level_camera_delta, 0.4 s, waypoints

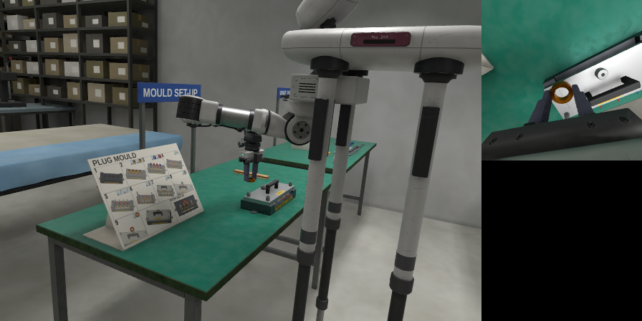R 63 397 1432, 0 100 -1, 68 1 73, 40. Base. Camera 523, 1 22 98, 100 -6 0

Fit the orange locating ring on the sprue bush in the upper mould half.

R561508565500501500490 B500500500
